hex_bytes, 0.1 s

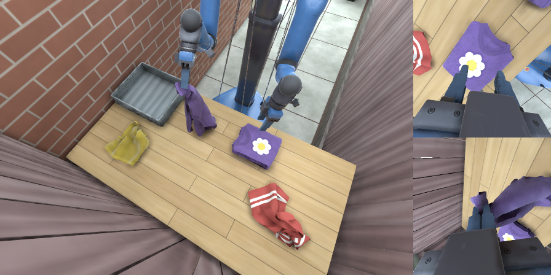R -107 610 509, -18 74 -65, 3 66 75, 6. L 226 762 415, -22 96 -14, -1 14 99, 50. Base. Camera 977, -3 91 41, 100 3 0

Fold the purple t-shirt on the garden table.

80C7B67AE800800800EBF8177F279B80080080077F800800800
